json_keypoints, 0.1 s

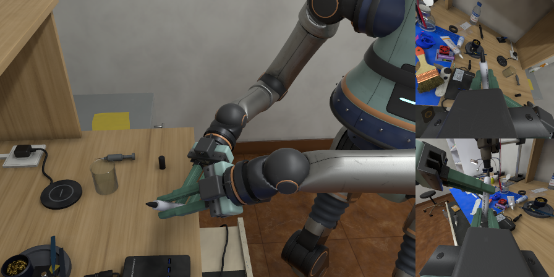R 543 -229 168, 93 28 -26, 22 -95 -23, 14. L 591 -229 201, 41 -74 -53, -52 -67 54, 14. Camera 892 135 697, -60 -53 -60, -66 75 0
{"right": {"points": [432.1, -262.4, 199.4, 539.5, -213.4, 172.2, 546.8, -245.1, 164.3]}, "left": {"points": [541.5, -139.8, 264.1, 581.8, -240.5, 209.9, 599.6, -217.6, 191.5]}}

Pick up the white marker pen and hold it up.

{"right": {"points": [432.3, -262.5, 199.7, 536.5, -200.1, 175.5, 549.9, -258.4, 161.1]}, "left": {"points": [541.1, -140.3, 264.4, 585.0, -236.4, 206.6, 595.5, -222.8, 195.6]}}
